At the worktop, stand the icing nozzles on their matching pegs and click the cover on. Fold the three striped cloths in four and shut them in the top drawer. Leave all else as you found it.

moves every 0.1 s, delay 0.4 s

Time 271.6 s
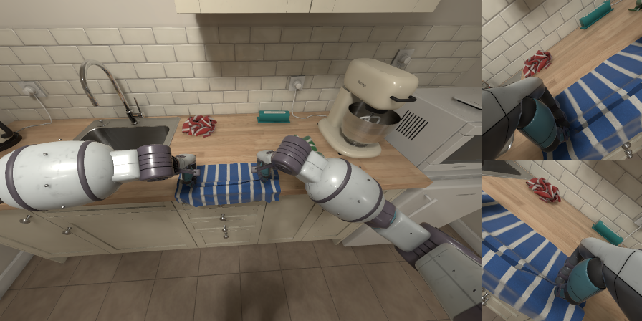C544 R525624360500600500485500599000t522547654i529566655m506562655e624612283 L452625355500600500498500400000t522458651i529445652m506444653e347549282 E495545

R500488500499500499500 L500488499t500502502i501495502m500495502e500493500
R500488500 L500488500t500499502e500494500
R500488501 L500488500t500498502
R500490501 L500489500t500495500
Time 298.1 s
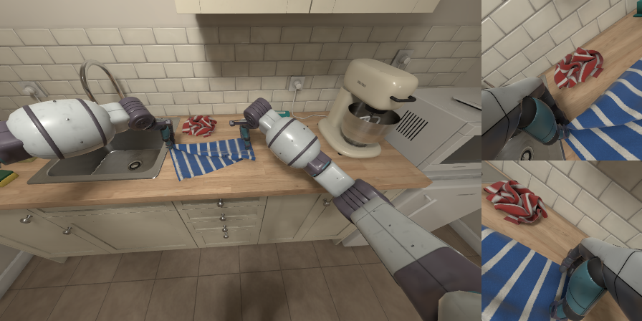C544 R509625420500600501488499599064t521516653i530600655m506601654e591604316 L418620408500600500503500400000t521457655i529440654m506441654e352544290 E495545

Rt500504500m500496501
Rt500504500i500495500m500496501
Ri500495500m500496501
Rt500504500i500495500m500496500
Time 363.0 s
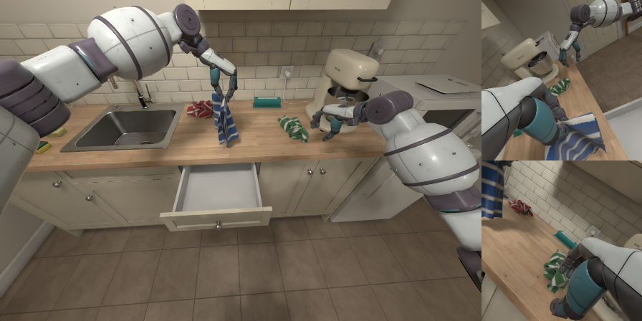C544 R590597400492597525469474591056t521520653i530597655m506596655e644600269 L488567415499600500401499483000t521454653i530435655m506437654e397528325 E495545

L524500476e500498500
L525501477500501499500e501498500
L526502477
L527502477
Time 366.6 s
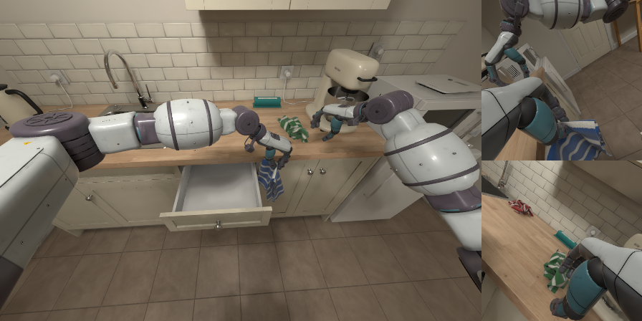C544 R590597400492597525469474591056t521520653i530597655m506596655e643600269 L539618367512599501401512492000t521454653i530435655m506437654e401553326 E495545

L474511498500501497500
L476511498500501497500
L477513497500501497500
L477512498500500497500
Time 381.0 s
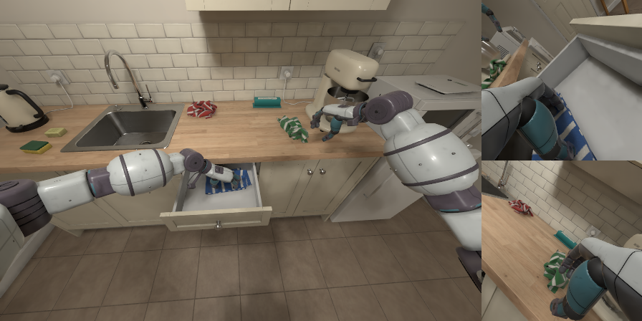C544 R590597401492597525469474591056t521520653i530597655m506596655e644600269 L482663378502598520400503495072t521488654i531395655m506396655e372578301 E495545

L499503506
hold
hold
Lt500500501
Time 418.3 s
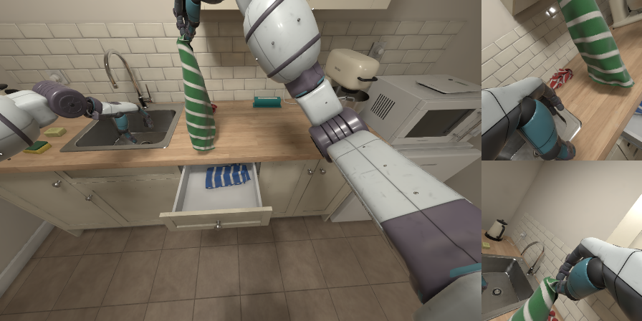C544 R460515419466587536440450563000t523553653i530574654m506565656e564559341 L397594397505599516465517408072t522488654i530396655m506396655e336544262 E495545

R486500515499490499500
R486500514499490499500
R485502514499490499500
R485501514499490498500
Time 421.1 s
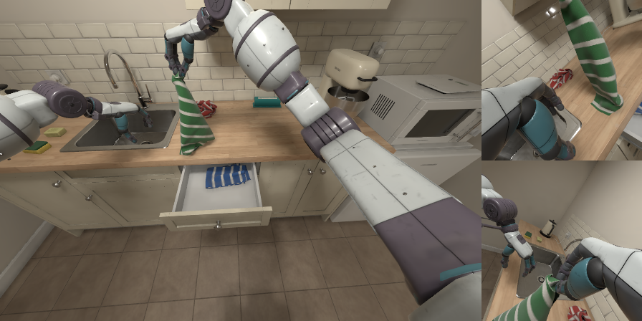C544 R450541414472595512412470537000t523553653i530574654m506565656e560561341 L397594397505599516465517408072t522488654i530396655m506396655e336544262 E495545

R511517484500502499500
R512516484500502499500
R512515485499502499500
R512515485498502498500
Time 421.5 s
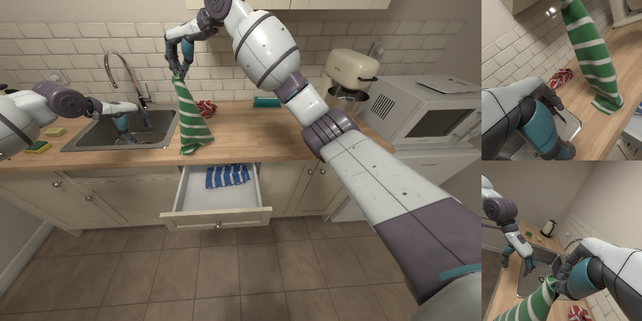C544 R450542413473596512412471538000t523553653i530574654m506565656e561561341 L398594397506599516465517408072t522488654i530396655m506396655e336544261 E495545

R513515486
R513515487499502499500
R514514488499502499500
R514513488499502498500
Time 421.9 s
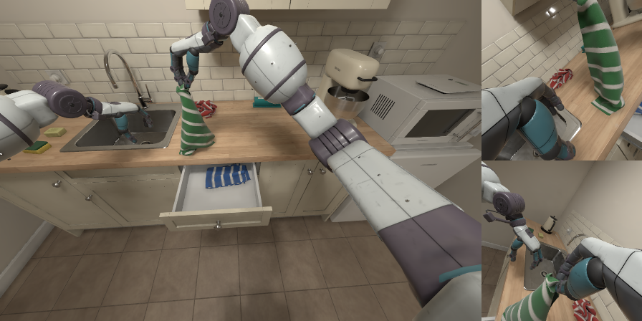C544 R455549405475596512413472542000t523553653i530574654m506565656e570570338 L397594397506599516465517408072t522488654i530396655m506396655e336544261 E495545

R515511490499502498500
R515511491499502499500
R517511492499503499500
R518510492499503499500
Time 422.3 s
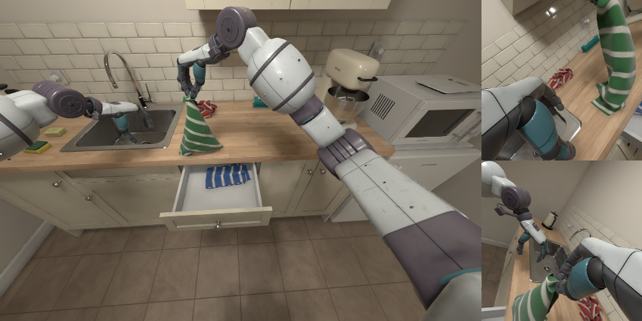C544 R460555400476596512414474544000t523553653i530574654m506565656e575574335 L397594397506599516465517408072t522488654i530396655m506396655e336544261 E495545

R520510492499503499500
R521509493499503499500
R522509494499504499500
R522509494500504499500
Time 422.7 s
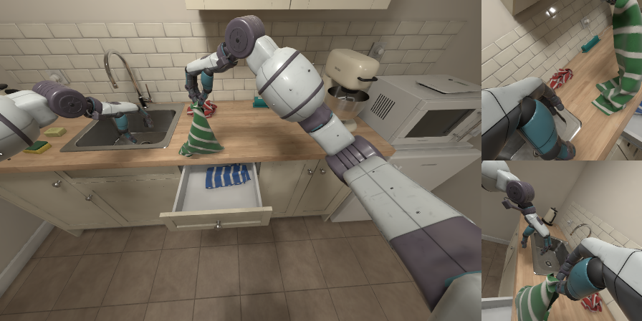C544 R467560396479597512415476547000t523553653i530574654m506565656e582578332 L397594397506599516465517408072t522488654i530396655m506396655e336544261 E495545

R524508495500504499500
R525508495499503499500
R527507496499503499500
R527507496499503499500
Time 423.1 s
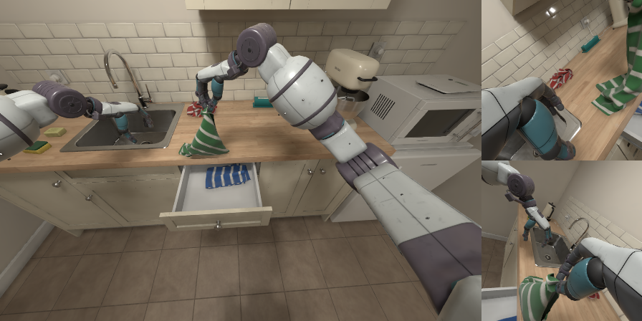C544 R477564392481597512418477553000t523553653i530574654m506565656e592582327 L398594397506599516465517408072t522488654i530396655m506396655e336544261 E495545

R525506497499503500500
R523505498499503500500
R518503499500502499500
R513503500500502499500
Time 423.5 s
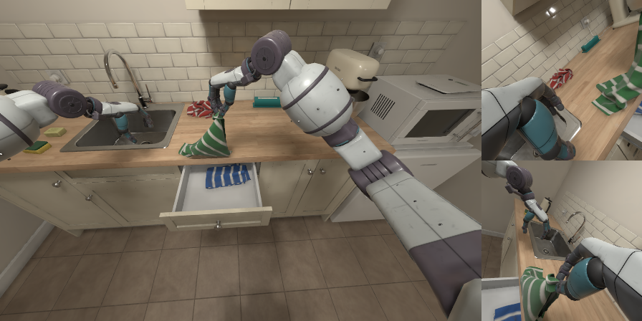C544 R488567390482598513421478557000t523553653i530574654m506565656e601584322 L397594397506599516465517408072t522488654i530396655m506396655e336544261 E495545

R507502500
hold
R500499500
hold
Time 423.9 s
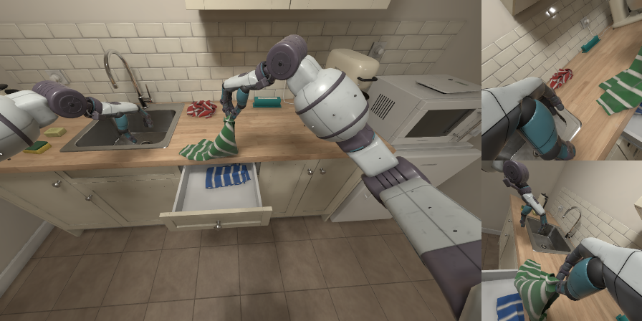C544 R497569389483598513423479560000t523553653i530574654m506565656e607585319 L397594397506599516465517408072t522488654i530396655m506396655e336544261 E495545

hold
hold
hold
hold
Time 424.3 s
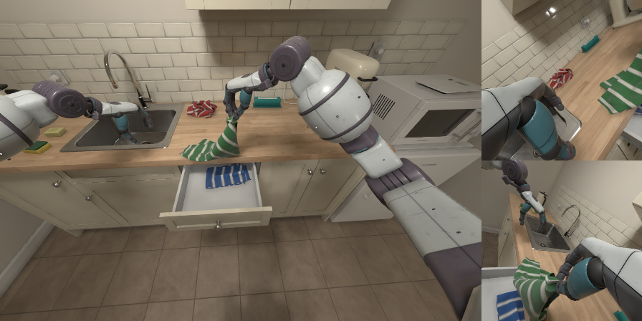C544 R498570389483598513423479560000t523553653i530574654m506565656e608585318 L397594397506599516465517408072t522488654i530396655m506396655e336544261 E495545

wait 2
R503503503
R506506507499501499500
R509509512499502499500
R511510514499502499500
R512512515499502499500e506499497
R512512515499502499500
R512512515499502499500
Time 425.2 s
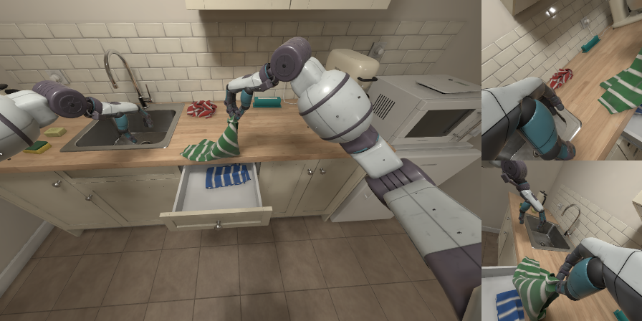C544 R500571391484598512424480561000t523553653i530574654m506565656e608585318 L398594397506599516465517408072t522488654i530396655m506396655e336544262 E495545

R512512514499502499500
R512512514500502498500
R512513514500502498500
R512513514499503499500
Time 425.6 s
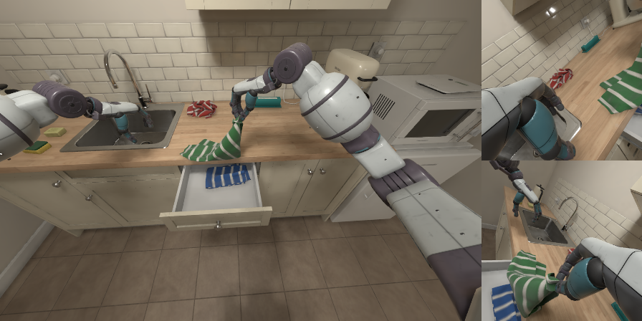C544 R504575397486598511425482564000t523553653i530574654m506565656e610585317 L398594397505599516465517408072t522488654i530396655m506396655e336544261 E495545

R512513514499503499500
R513512515
R512513514500502499500
R512513514499503499500
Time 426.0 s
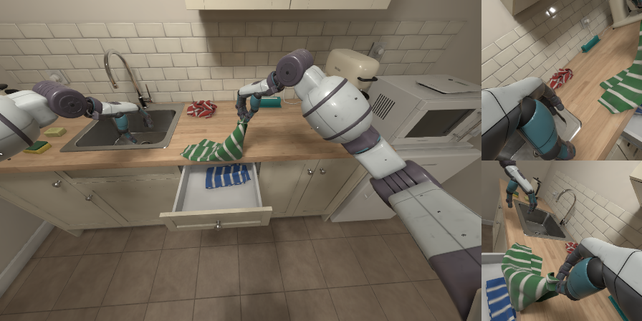C544 R510581403488599510427484566000t523554653i530574654m506565656e611586316 L397594397505599516465517408072t522488654i530396655m506396655e336544261 E495545

R512513514499502499500
R512512514499502499500
R511513514500502499500
R511513514500503499500
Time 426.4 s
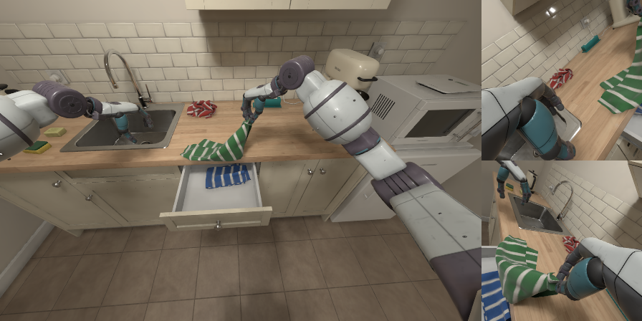C544 R516587409490599510429486569000t523554653i530574654m506565656e612587315 L397594397505599516465517408072t522488654i530396655m506396655e336544261 E495545

R512514514499503499500
R512514514499502499500
R511514514499502499500
R511514513500502499500
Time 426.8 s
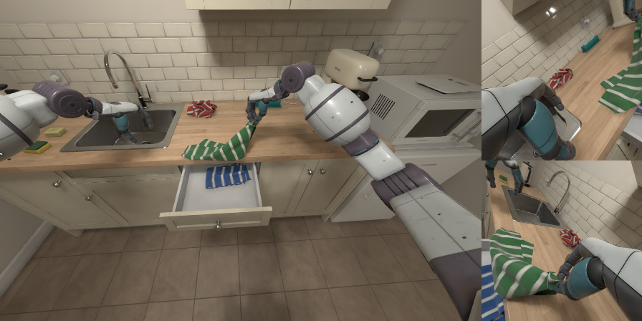C544 R521592415491599509431488571000t523554653i530574654m506565656e612587315 L397594397505599516465517408072t522488654i530396655m506396655e336544261 E495545

R512514513500502498500
R513514513500503498500
R513513513499503499500
R513513512
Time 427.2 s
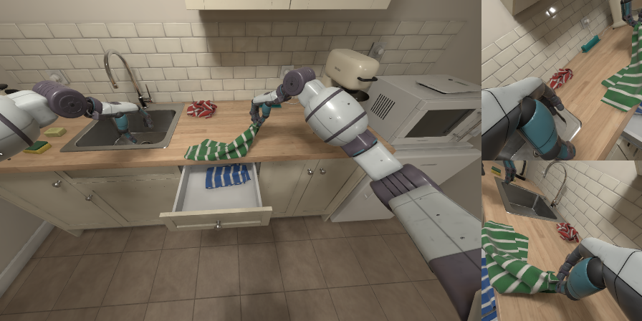C544 R526598421493600507433490574000t523554653i530574654m506565656e611588315 L397594397505599516465517408072t522488654i530396655m506396655e336544261 E495545

R513513512499502499500
R514513511499503499500
R514513511499503499500
R515513510499503498500
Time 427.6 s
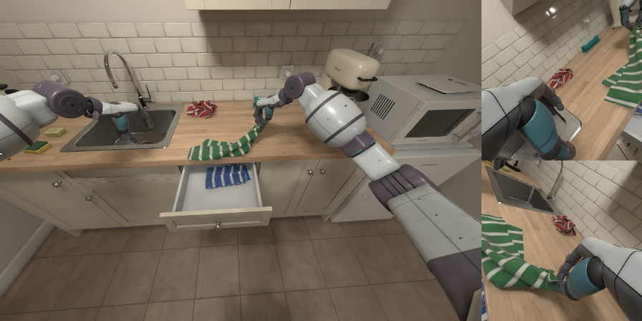C544 R531604426495600506436492576000t523554653i530574654m506565656e611588315 L397594397505599516465517408072t522488654i530396655m506396655e336544262 E495545

R516513510499503498500
R516512510499503498500
R516512510498503498500
R515511509498503498500
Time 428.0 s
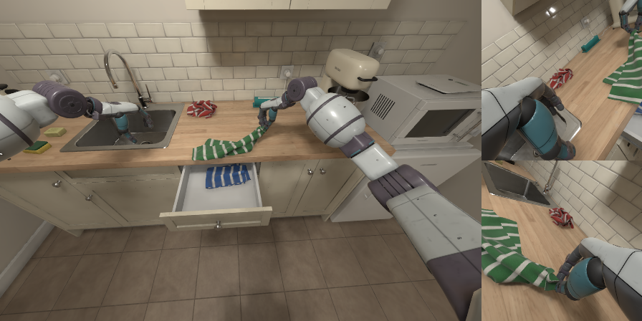C544 R537610431496600504438495579000t523554653i530574654m506565656e610589315 L398594397505599516465517408072t522488654i530396655m506396655e336544262 E495545

R513510507499503499500
R511507505499502499500
R508505504499502499500
R504502502
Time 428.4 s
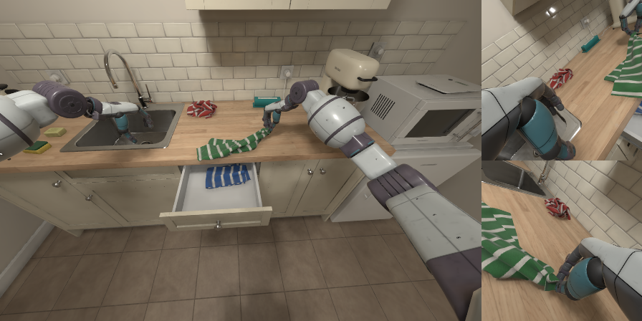C544 R544615434499600501442498581000t523554653i530574654m506565656e610588316 L397594397505599516465517408072t522488654i530396655m506396655e336544262 E495545

hold
R500500500
hold
L501500501m500502499
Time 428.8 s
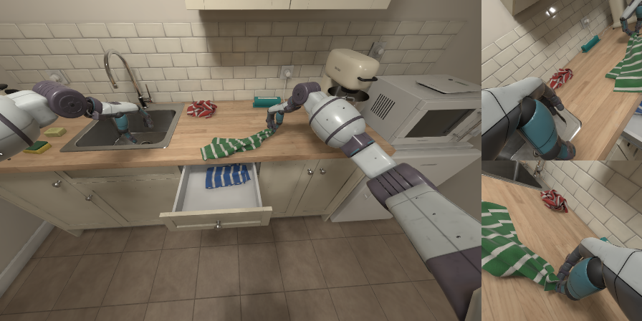C544 R549618436500600499444500583000t523554653i530574654m506565656e610588316 L397594397505599516465517408072t522488654i530396655m506396655e336544262 E495545

L508501505499503500500t500496499i500504499m500506499
L516502511499507501500t500493500i500507500
L524503517498510501500t500496499i500504499m500505500
L530505521498513501500t500496500i500505500m500504500
L533506523498514502500t500497500i500504500
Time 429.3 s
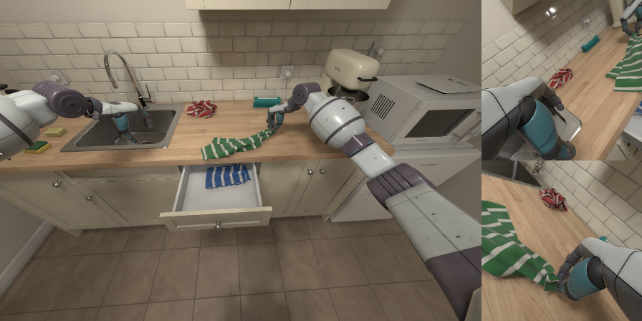C544 R549618436500600500445500583000t523554653i530574654m506565656e610588316 L398594398506599516464517408071t522488654i530396655m506397655e337544263 E495545

L534506522498514502500t500498500i500502500m499500500e521504537
L534506520498514501500t500493500i500505500m500502500e522503536
L533507519498514501500t500499500i500501500m500501500
L533509518497514502500t500497500i500503500
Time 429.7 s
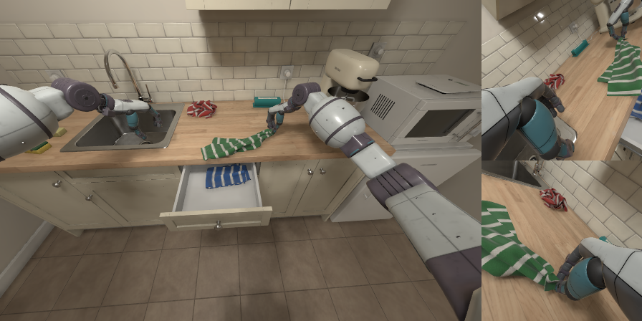C544 R549618436500600500445500583000t523554653i530574654m506565656e610588316 L409596404506599512449514415059t522482653i530402654m506404654e343547276 E495545

L534509518497514502500t499502500i500498500
L534509518498514502500
L534510516499514502500e530506532
L534510515499515501500e531505531
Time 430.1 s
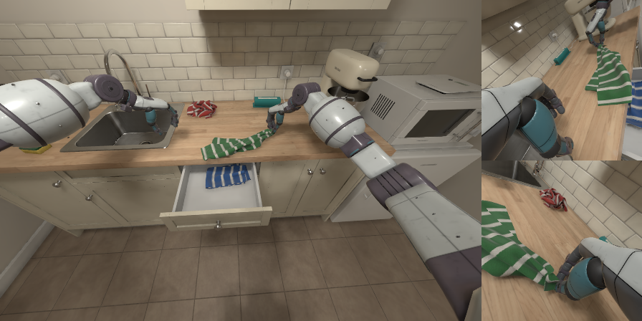C544 R549618436500600500445500583000t523554653i530574654m506565656e610588316 L423599412506600508433510427052t522478653i530406655m506405654e354549291 E495545

L534512515499515502500e533506530
Re502498500 L534514514499515502500e535508529
L534514514499515502500e538507528
L534515513499515502500e540506527
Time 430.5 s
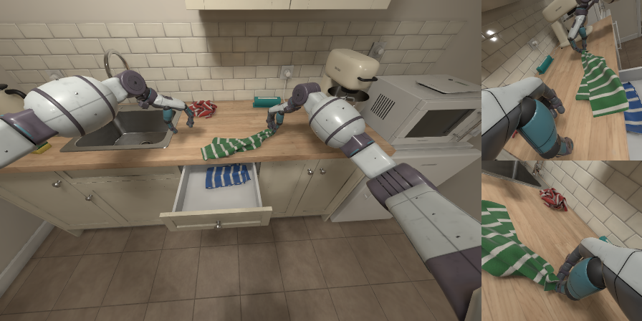C544 R549618436500600500445500583000t523554653i530574654m506565656e610588316 L438604419505600504418506443054t521479653i530405655m506405654e367552304 E495545

L534518511499515502500e542507526
L532517510500514502500e540506524
L528514509500513502500
L522512507500510502500
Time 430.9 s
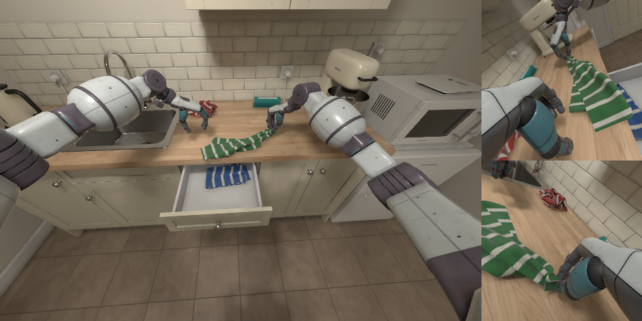C544 R549618437500600500445500583000t523554653i530574654m506565656e610587316 L452609425503600501407503462054t521479653i530405655m506405654e383555316 E495545

R500499500 L515508505500507501500
L507505502
hold
L500499500500500501500
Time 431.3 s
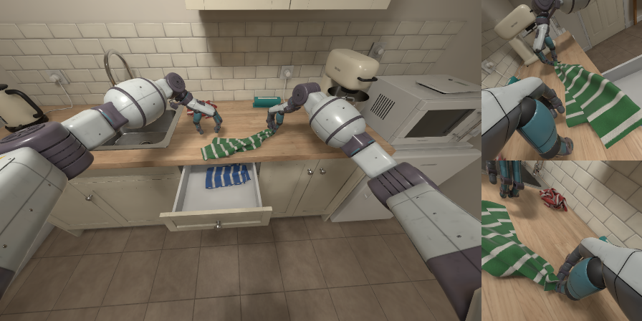C544 R549618436500600500445500583000t523554653i530574654m506565656e610587316 L465616428501600500402501482054t521479653i530405655m506405654e399557324 E495545

L500499500
hold
hold
L500504497
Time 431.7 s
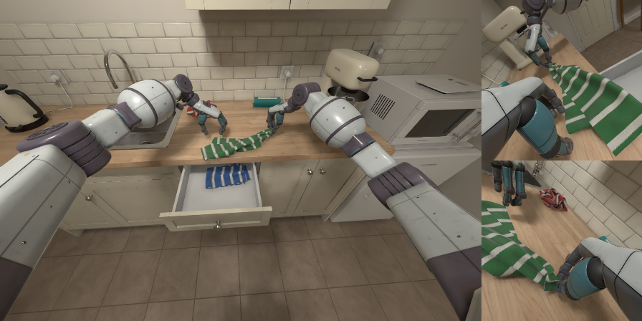C544 R549618436500600500445500583000t523554653i530574654m506565656e610587316 L468618429500600500401500486054t521479653i530405655m506405654e402558326 E495545

L500508494
L500512493
L500513494
L501513496
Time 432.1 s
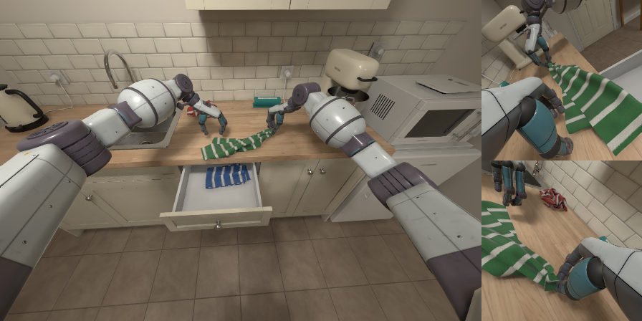C544 R549618436500600500445500583000t523554653i530574654m506565656e610587316 L468618429500600500401500486054t521479653i530405655m506405654e402558326 E495545

L501512498
L501509500
L500507500
L500505500
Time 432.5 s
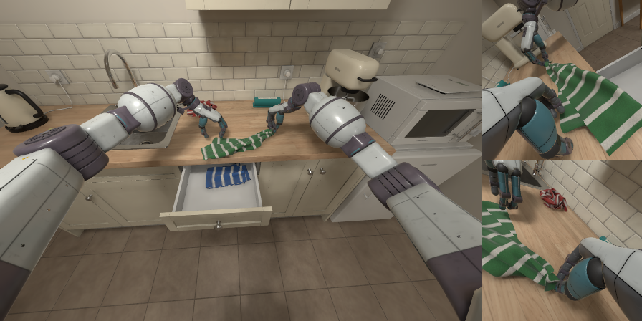C544 R549618437500600500445500583000t523554653i530574654m506565656e610587316 L468623427500600500401500486054t521479653i530405655m506405654e400561324 E495545

L500504500
hold
Lm500499501
hold
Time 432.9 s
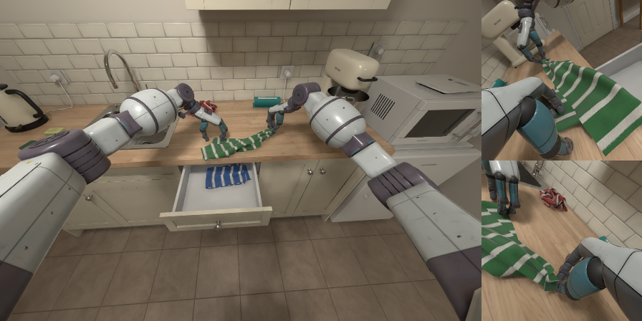C544 R549618436500600500445500583000t523554653i530574654m506565656e610587316 L468626426500600500401500486054t521479653i530405654m506405654e400563324 E495545

hold
Lt500499500i500501500m500500501
Lt500495500i500504500m500504500
Lm500505500
Lt500495500i500504500m500505500
Lt500496500i500504500m500505500
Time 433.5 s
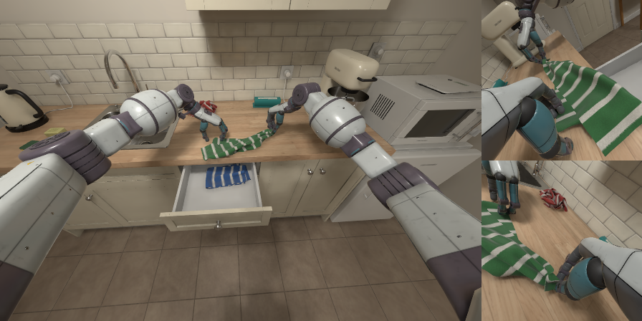C544 R549618437500600500445500583000t523554653i530574654m506565656e610587316 L468626427501600500401501486054t521479653i530405654m506406654e400563324 E495545

Lt500496500i500504500m500504500
Lt500496500i500504500m500504500
Lt500495500i500504500m500504500
Lt500495500i500504500m500504500
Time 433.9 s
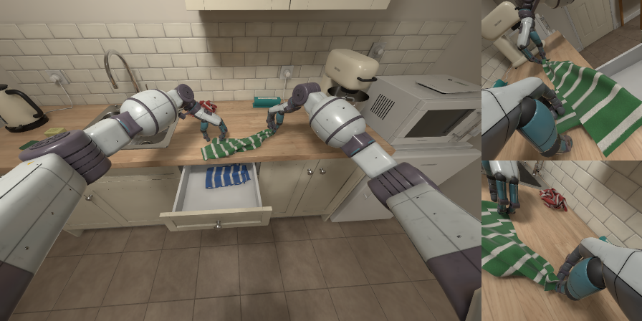C544 R549618437500600500445500583000t523554653i530574654m506565656e610587316 L468626426501600500401501486044t521474653i529409654m506411654e400563324 E495545

Lt500495499i500504500m500504500
Lt500495499i500504500m500504500
Lt500495500i500504500m500504500
Li500504500m500504500
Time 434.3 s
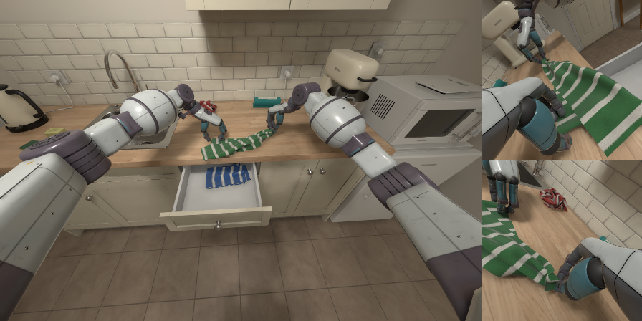C544 R549618437500600500445500583000t523554653i530574654m506565656e610587316 L468626426500600500401500486036t521471654i529413654m506416654e400563324 E495545

Lt500497500i500504500m500504500
Lt500496500i501504500m500504500
Lt500496500i501504500m500504500
Lt500496500i500504500m500504500
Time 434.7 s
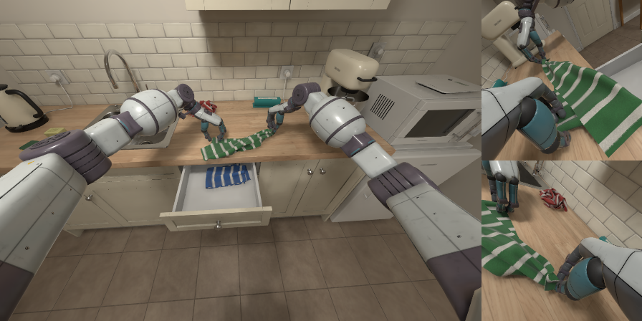C544 R549618437500600500445500583000t523554653i530574654m506565656e610587316 L468626426500600500401500486027t521466653i529417654m506420654e400563324 E495545

Lt500495500i500504500m500504500
Lt500495500i500504500m500504500
Lt500494499i500504500m500505500
Lt500494499i500504500m500505500
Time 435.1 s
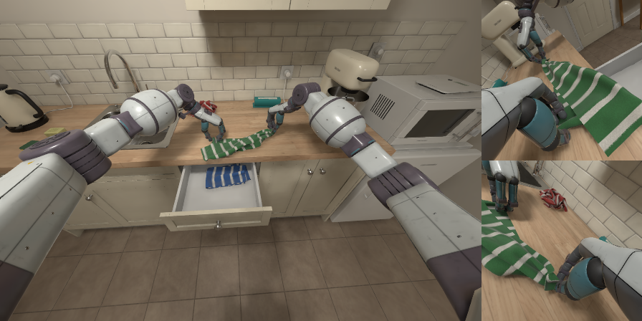C544 R549618437500600500445500583000t523554653i530574654m506565656e610587316 L468626426500600500401500486020t522463653i530421654m506424654e400563324 E495545

Lt500493499i500504500m500505500
Lt500496500i500504500m500505500
Lt500496500i500504500m500505500
Lt500496500i500504500m500505500
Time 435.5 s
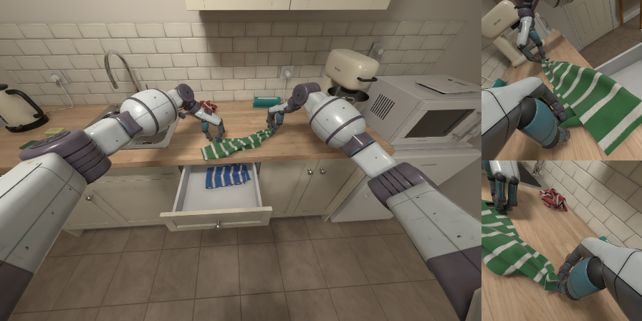C544 R549618437500600500445500583000t523554653i530574654m506565656e610587316 L468626426500600500401500486009t521458653i530427654m506430654e401563324 E495545

Lt500496500i500504500m500505500
Lt500495500i500504500
Lt500494500i500505500
Lt500498499i500506499
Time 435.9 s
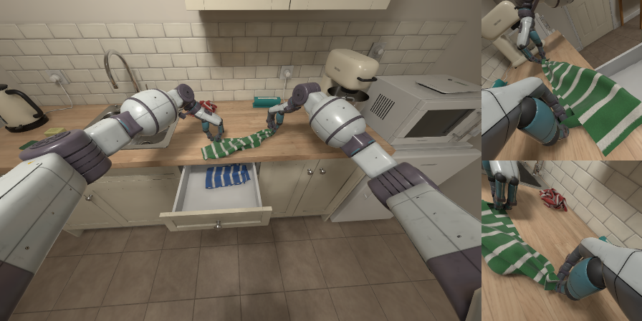C544 R549618437500600500445500583000t523554653i530574654m506565656e610587316 L468626426500600500401500486000t521454653i530431654m506436655e400563324 E495545

Lt500494498i500503499
Lt501488496i499506497m500504498
Lt501482495i499509497m500505498
Lt502480494i499511496m500506497
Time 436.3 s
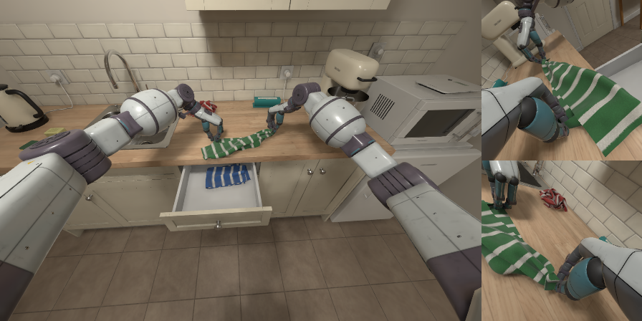C544 R549618437500600500445500583000t523554653i530574654m506565656e610587316 L468626427500600500401500486000t521453655i530433655m506438655e400563324 E495545

hold
hold
R500500501 L500503500
R499499500 L500500500e497496500
